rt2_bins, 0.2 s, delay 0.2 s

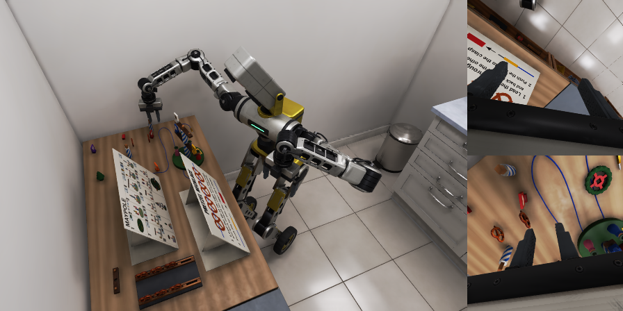R 294 -563 156, 0 2 -100, -76 65 1, 32. L 299 260 314, 0 0 -100, 0 100 0, 110. Base. Camera 891 604 1147, -50 -48 -72, -69 72 -1

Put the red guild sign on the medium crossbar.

0 131 112 106 127 128 114 180 128 128 128 128 128 128 0 128 128 128
